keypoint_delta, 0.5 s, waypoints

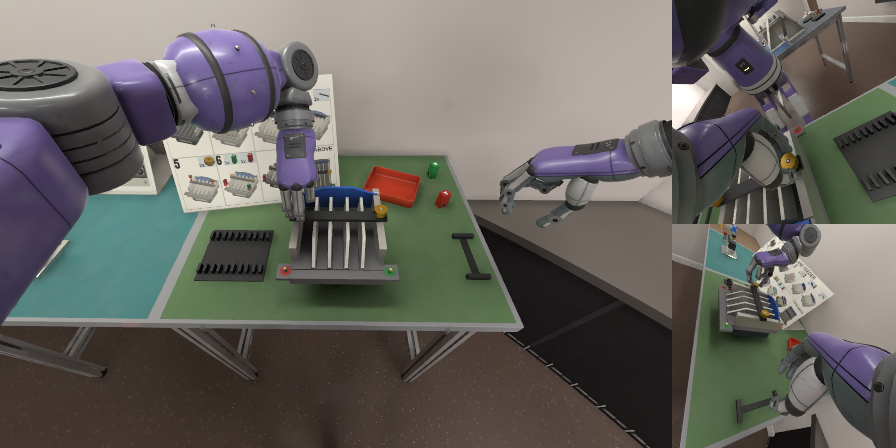R 311 308 284, 0 100 0, -76 0 66, 35, tips 15 21 125, 24 72 125, 6 72 125, -10 40 66. L -76 351 340, 0 100 0, -11 0 99, 23, tips 15 -27 124, 24 -65 126, 7 -65 125, -10 -44 55. Base. Head 0 50. Camera 504, 0 76 64, 100 0 0

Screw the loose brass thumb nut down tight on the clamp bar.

R499500500504499497498499503t499500499m501501500r500500500 L499496500458501475540500523t500502500i500496500m500496500r500501505 B500500500
